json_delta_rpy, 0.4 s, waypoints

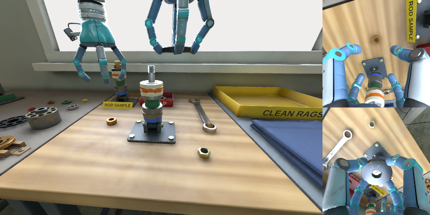R 421 -26 224, 0 0 -100, 2 100 0, 49, tips 0 -30 123, 31 0 122, 0 33 123, -31 0 122. L 506 165 155, -1 0 -100, 88 47 -1, 71, tips 0 42 122, 43 0 123, 0 -43 123, -43 0 123. Base. Camera 170 1 211, 91 1 -41, 1 -100 0

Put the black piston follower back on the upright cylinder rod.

{"right": {"position": {"x": 36.6, "y": 51.1, "z": -3.0}, "rotation": {"roll": 0.1, "pitch": -0.2, "yaw": 0.0}, "grip": 0.27, "thumb": {"thumb_x": 0.0, "thumb_y": 27.0, "thumb_z": -13.0}, "index": {"index_x": -36.0, "index_y": 0.0, "index_z": -19.0}, "middle": {"middle_x": 0.0, "middle_y": -38.0, "middle_z": -20.3}, "ring": {"ring_x": 36.5, "ring_y": 0.0, "ring_z": -20.1}}, "left": {"position": {"x": 1.8, "y": 6.4, "z": -81.4}, "rotation": {"roll": 0.0, "pitch": -0.2, "yaw": -0.1}, "grip": 0.57, "thumb": {"thumb_x": 0.0, "thumb_y": -0.2, "thumb_z": 0.0}, "index": {"index_x": -0.4, "index_y": 0.0, "index_z": 0.0}, "middle": {"middle_x": 0.0, "middle_y": -0.6, "middle_z": 0.0}, "ring": {"ring_x": -0.2, "ring_y": 0.0, "ring_z": 0.0}}}
